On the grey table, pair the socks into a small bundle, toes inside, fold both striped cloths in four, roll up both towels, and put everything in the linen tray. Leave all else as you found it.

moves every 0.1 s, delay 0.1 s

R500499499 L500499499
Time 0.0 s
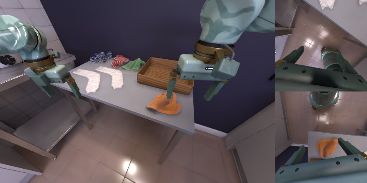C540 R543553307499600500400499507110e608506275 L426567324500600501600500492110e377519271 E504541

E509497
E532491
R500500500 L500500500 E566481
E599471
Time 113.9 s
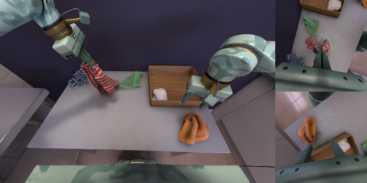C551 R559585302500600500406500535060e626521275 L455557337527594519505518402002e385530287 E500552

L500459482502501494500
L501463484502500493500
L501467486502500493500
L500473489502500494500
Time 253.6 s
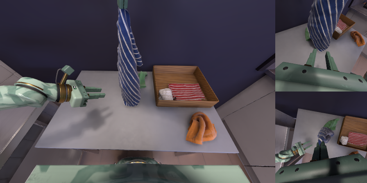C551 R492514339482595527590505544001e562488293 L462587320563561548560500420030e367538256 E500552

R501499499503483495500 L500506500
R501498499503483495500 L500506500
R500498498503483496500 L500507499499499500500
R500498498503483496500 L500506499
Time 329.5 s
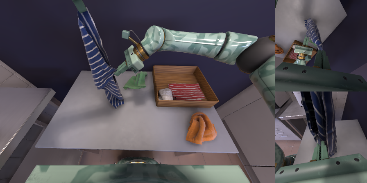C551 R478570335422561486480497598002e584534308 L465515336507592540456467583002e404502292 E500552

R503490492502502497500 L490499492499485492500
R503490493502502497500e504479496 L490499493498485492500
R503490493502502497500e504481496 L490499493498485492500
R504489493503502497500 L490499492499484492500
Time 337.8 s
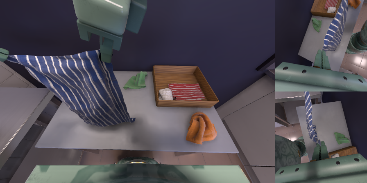C551 R484530302466591525506476597002e575475277 L428530303535584542510541409002e365528243 E500552

R500513518504500498500 L500514518501499502500
R501514519503500498500 L500515519501499502500
R501515520503501499500e493502504 L501515520
R501515521504501499500e492502504 L501514521501500502500
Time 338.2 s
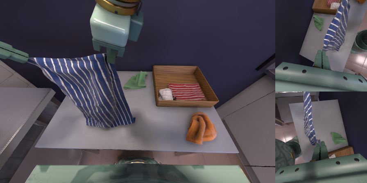C551 R484537310469591529506471596002e572476280 L428536311532584543510543410002e365528245 E500552

R500514522504501498500 L500514521501499502500
R500515522503501498500 L500515521501499502500
R501515521503501498500 L500516521501499502500
R501516520504501498500 L500516520501499502500
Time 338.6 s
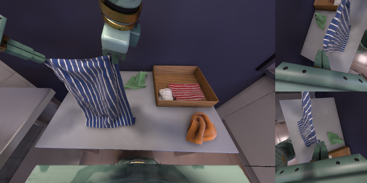C551 R484543319472590534507467594002e569478282 L428543320530585544509543410002e366527248 E500552

R501516519 L500516519501499502500
R500516519503501499500 L500516519
R500518520503501499500 L500518520501500501500
R500519521503500499500 L500519521501500502500
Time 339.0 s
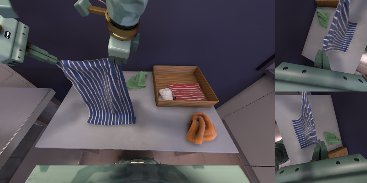C551 R485550328475589538507462592002e566481286 L428550329527585545509544411002e367527253 E500552

R501519523502500499500 L500520522501499502500
R501520523502501499500 L501520523
R501521523503501499500 L500521523501499501500
R500521523503500499500 L500521523
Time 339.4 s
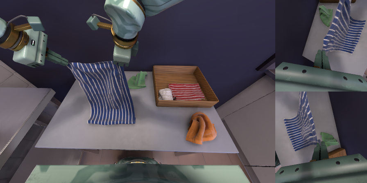C551 R485559338476588541507459591002e562486291 L428559339525585546508545411002e368527258 E500552

R500520522503500499500 L500520522502499501500e506499514
R500519522503501499500 L500520522502499502500
R501519521503501499500 L500518521
R500518520503500499500 L500518520501500501500
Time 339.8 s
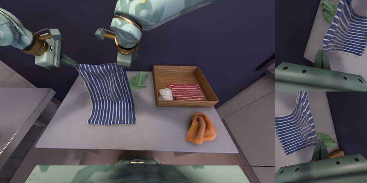C551 R485568347478587544507456590002e558491296 L428568348523585547508547412002e371527265 E500552

R501517519503501499500 L500517519501500501500
R500515517503501499500 L501516517501499502500
R501513515502501499500 L500513514
R500510512502500499500 L500510512501499501500
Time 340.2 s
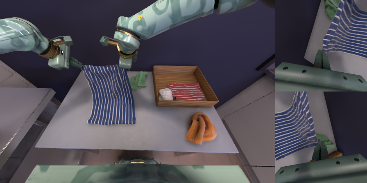C551 R485575355480586548507453588002e555497299 L429575356521585548507548412002e374528271 E500552

R500506507502500499500 L500506507
hold
hold
hold
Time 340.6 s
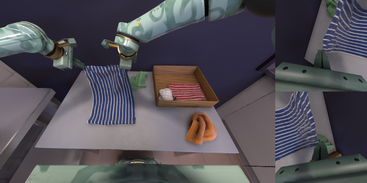C551 R485578358481585549507451587002e553500300 L429578359520585549508548413002e375529274 E500552

hold
hold
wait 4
R501499503501500500500 L501499503501500500500
R502498507502500500500 L501498507502500500500
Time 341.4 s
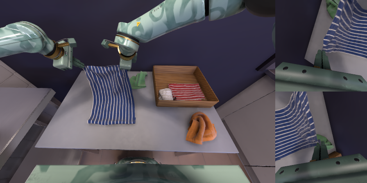C551 R485578358481585549506451587002e553500300 L429577359520585549508548413002e375529274 E500552

R503498510502500500500 L501498510502500500500
R503498512502500500500 L501498511502500500500
R503498513502501500500 L502498513502499500500
R503497514502501500500 L502497514503499500500
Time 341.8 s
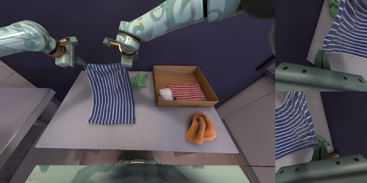C551 R486577363481583552507448585002e553501301 L429577364520584551508551414002e376529276 E500552

R503497515502500500500 L502497515
R503498515502500500500 L501497515502500501500
R504498515503500500500e495502501 L501498515502500501500
R503497514e497503501 L502498514503500500500
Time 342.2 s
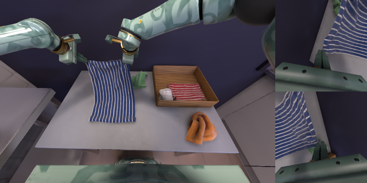C551 R487576369482582554507446584002e553503302 L430576370519582554508553416002e379529280 E500552

R502496512502500500500 L502497513e506496507
R503498512502501499500 L502497512502499500500
R503498511503500500500 L501497511503499500500
R502499508503500500500 L501499508
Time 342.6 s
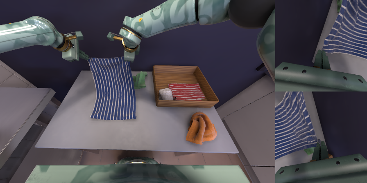C551 R489575375483581557507444582002e552504303 L430575376519581556508556417002e382528283 E500552

R501498505 L500498504502500500500
hold
hold
hold
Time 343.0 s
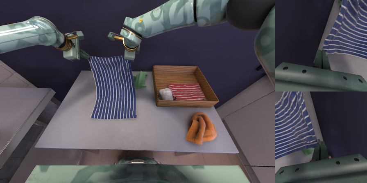C551 R489575377483579558507442581002e552505303 L431575378519579558508557419002e383528284 E500552

hold
L500500500
hold
R500499500 L500499500
R501499504501500500500 L500499504501500500500
R501499507502500500500e501507504 L500499508502499500500
R501500511502500500500e501509504 L501500511502499500500
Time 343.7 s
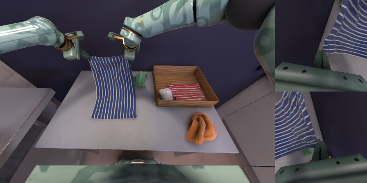C551 R489575378483579559507441581002e552505303 L430575379519579558508558419002e383528284 E500552

R501500513502500500500e499511505 L501499512503500500500
R500499513503500500500e498510504 L500499513503500501500
R500499513503501500500 L500499513503499501500
R500499513503501500500 L500499513503499500500
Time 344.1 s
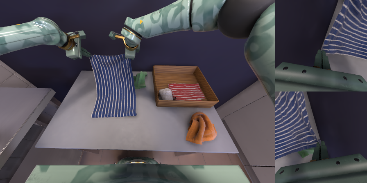C551 R489575383483577561507439579002e552510305 L431575384519577561508561421002e385529287 E500552

R501499512 L500499512
R501499510503500499500 L500499511503500500500
R500499508 L501499508
R500500504
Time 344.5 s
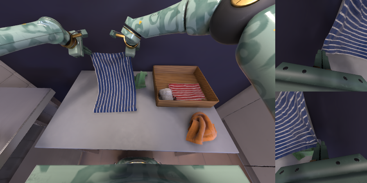C551 R490575388484575564508436577002e550513306 L431575389518575564509563423002e388530290 E500552

L500499501
hold
hold
hold
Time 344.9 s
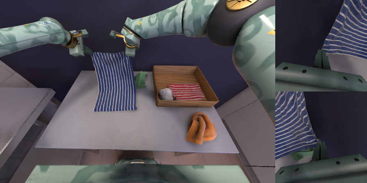C551 R490575389484575565507436576002e549514306 L431575390518574564509564424002e388530290 E500552

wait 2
R501490495500500501500 L501491495
R501482491 L501482490500500499500
R502475487499500501500 L502475487
R502473486 L502472486500501498500
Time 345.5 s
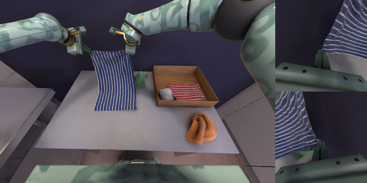C551 R490570387483574565508436576002e551510305 L431570388519574564509564424002e387529289 E500552

R503471486498499501500 L503470486
R503470485 L502469486499500499500
R503468484 L503468485499500499500
R503468483499500500500 L503468483e496486490
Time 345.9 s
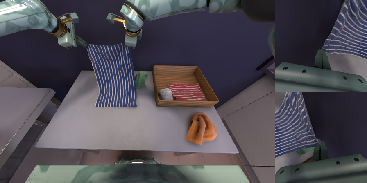C551 R491558381482576563508437577002e555502302 L432558382520574564510563423002e384524285 E500552

R503469483498500501500 L503469483500501498500e496485490
R503470483 L504470483
R503473483498500501500 L503472483499501499500
R503473483 L503473484499500499500
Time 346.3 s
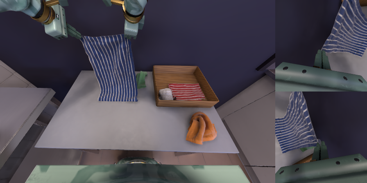C551 R492545374481576562508439579002e559493297 L433545375523574563510563423002e382519281 E500552

R503476482499499500500 L503476483499500498500
R503477482498499501500 L503477482499501498500
R503478481 L503478481499501498500
R503479481498500501500 L503479480499501498500
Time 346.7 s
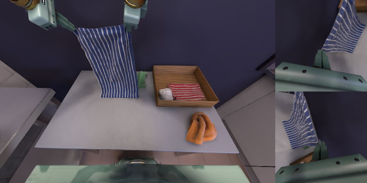C551 R493535366479578560508441580002e563487292 L434535367525574562511561422002e381515277 E500552

R503480480 L504479479
R503480479498500501500 L504479479499501498500
R504480479 L504480480
R503482480498499500500 L503482481499501498500
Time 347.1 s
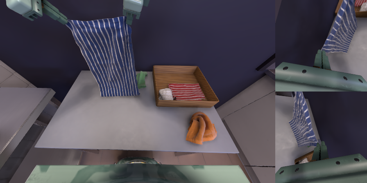C551 R494527358478579558509443581002e567482287 L435526359528575561511560421002e379513273 E500552

R503483482498499500500 L503483482
R503485483498499501500 L503484483499500498500
R503486485 L503486485498500498500
R502488488498500501500 L502488488498501498500
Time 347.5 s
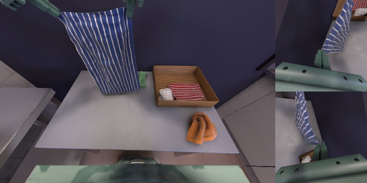C551 R496520350477580556508445583002e570478283 L437519351530575560512559420002e378511270 E500552

R500493493 L501493493
R500498497
hold
hold
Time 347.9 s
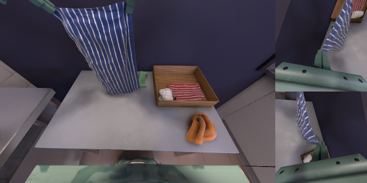C551 R496517348476580554509446584002e572477281 L437517349531575558512557419002e378510269 E500552

hold
hold
hold
hold
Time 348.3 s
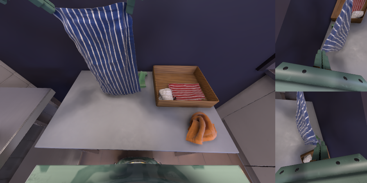C551 R496517348476580555509446584002e572477281 L437517349531575558512557419002e378510269 E500552

hold
hold
hold
hold
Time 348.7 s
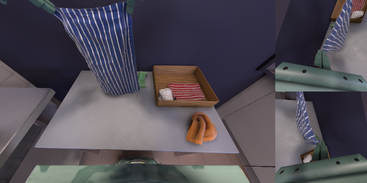C551 R496517348476580554509446584002e572477281 L437517349531575558512557419002e378510269 E500552

hold
hold
hold
hold
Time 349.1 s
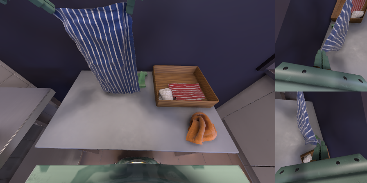C551 R496517348476580554509446584002e572477281 L437517349531575558512557419002e378510269 E500552

hold
hold
hold
hold
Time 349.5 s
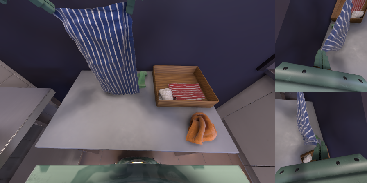C551 R496517348476580554509446584002e572477281 L437517349531575558512557419002e378510269 E500552

R500502494498500500500 L500502494498500500500
R500505488496499500500 L500505488496501500500e498497494
R500508484494499501500 L500508484495501499500
R501509482494499501500 L501508482494501499500
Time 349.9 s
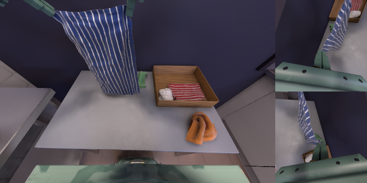C551 R496519345476582551508449586002e572477281 L437519346532577555512554417002e377509267 E500552

R500510481494499500500 L500510481494501500500
R500511480494499500500 L500510480494501499500
R500511480494499501500 L500511479494502499500
R500512480494499501500 L500512480494502499500
